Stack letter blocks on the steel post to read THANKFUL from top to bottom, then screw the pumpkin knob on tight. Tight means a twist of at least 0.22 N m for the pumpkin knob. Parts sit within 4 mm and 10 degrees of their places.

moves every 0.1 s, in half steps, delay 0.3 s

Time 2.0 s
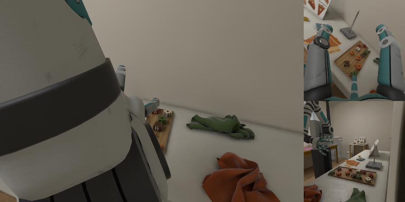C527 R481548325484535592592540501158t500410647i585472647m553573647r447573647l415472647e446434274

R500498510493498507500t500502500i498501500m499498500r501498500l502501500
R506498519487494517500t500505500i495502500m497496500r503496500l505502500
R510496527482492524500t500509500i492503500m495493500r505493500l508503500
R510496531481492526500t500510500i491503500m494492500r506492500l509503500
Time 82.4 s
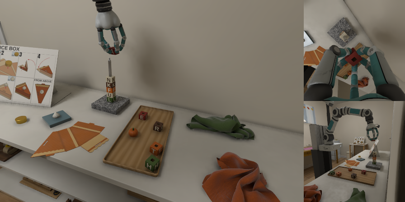C527 R455532434516597520592493461034t500474648i523493646m513520647r485521647l475492647e408455328

hold
R502498498
R504498497
hold
hold
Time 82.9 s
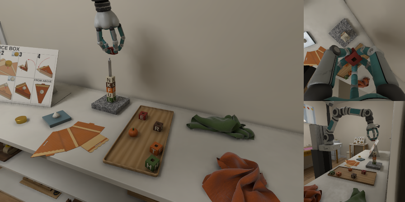C527 R455532434515597520592493461034t500474648i523493646m513520647r485521647l475492647e408455328

Ri496500498m499495498l507500497
hold
R498500500498500500500
R484506511496500501500
R472512524495500503500
R473520526495500503500
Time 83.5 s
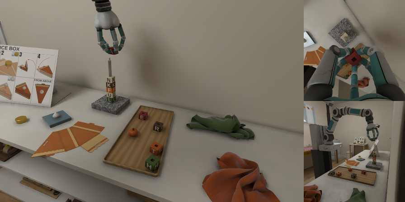C527 R455532434515597519592493461034t500474648i523492646m513520647r485521647l475492647e408455328

R479524519496500503500
R489526508
R496530501
R500534498
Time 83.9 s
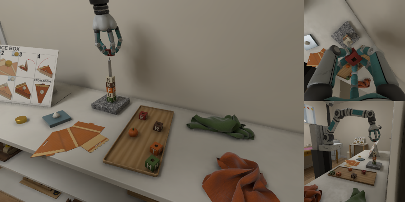C527 R450536439513598515592493462034t500474648i523492646m513520647r485521647l475492647e408459334

R502536498
R501548496
R501562496
R502564498
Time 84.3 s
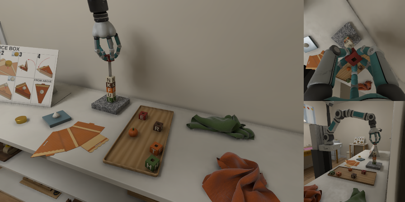C527 R449544439513598515592494461034t500474648i523492646m513520647r485521647l475492647e409460336

R502556498
R502544498
R500532498t500505498i497500499m500496499r500497499l505501498
R500514498t500502500i499500500m500499500r500499500l502500500
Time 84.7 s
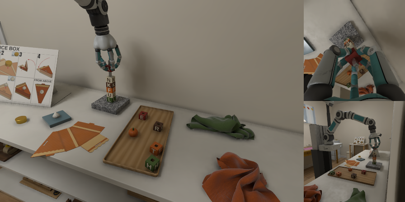C527 R450557439513598515592494461034t500474648i523492646m513520647r485521647l475492647e410463338

Rt500499500i501500500m500501500r500501500l499500500
Rr499501500
Rt500499500i501500500m501501500
Rt500499500i501499500r499501500l499499500
